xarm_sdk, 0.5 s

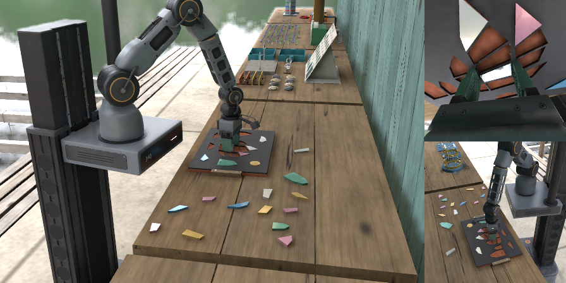R 328 283 848, 0 0 -100, -1 -100 0, 59. Base. Camera 884 -1188 1506, -36 85 -38, 92 39 -2
arm.set_servo_cartesian([327.6, 282.7, 848.3, 179.9, 0.1, -0.3])
arm.set_gripper_position(530)
base.move(0.0, 0.0, 0.0)

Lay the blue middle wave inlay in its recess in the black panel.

arm.set_servo_cartesian([330.7, 276.3, 863.1, 179.9, 0.1, 0.7])
arm.set_gripper_position(528)
base.move(-0.1, 0.0, 0.0)
